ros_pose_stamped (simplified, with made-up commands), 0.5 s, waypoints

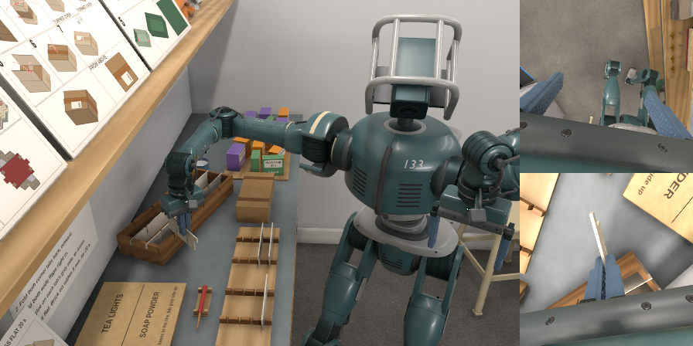R 375 -463 138, 1 -4 -100, 96 -27 2, 2. L 340 241 342, 0 0 -100, 0 -100 0, 110. Base. Camera 1158 356 943, -71 -50 -49, -57 82 -3
right_pose: {position: {x: 0.3745, y: -0.4627, z: 0.1376}, orientation: {x: 0.797, y: 0.604, z: -0.008, w: 0.021}}
right_gripper: {position: 0.0018}
left_pose: {position: {x: 0.3401, y: 0.2408, z: 0.3425}, orientation: {x: 1.000, y: 0.001, z: 0.000, w: 0.000}}
left_gripper: {position: 0.1100}
base: {forward: 0.0000, left: 0.0000, turn_left: 0.000}

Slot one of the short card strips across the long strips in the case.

right_pose: {position: {x: 0.3473, y: -0.6055, z: 0.1214}, orientation: {x: 0.646, y: 0.762, z: -0.024, w: 0.029}}
right_gripper: {position: 0.0000}
